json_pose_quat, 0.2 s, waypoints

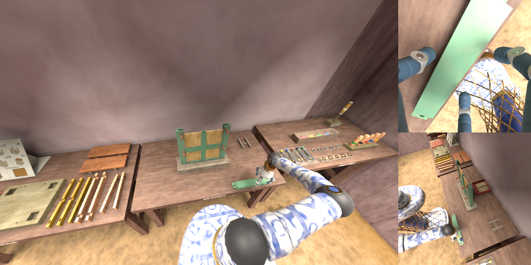R 392 -371 60, 0 0 -100, -100 0 0, 80, tips 0 -48 147, 42 24 147, -41 24 147. Base. Head -10 43. Camera 21 136 942, 72 -13 -68, -18 -98 0
{"arm": {"position": [0.392, -0.371, 0.060], "rotation": [0.000, 0.707, -0.708, 0.003], "gripper": 0.080, "thumb": [0.000, -0.048, 0.147], "index": [0.042, 0.024, 0.147], "middle": [-0.041, 0.024, 0.147]}, "base": [0.000, 0.000, 0.000], "head": [-0.178, 0.750]}

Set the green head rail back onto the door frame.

{"arm": {"position": [0.390, -0.370, 0.038], "rotation": [0.003, 0.707, -0.708, -0.001], "middle": [-0.042, 0.024, 0.147]}}
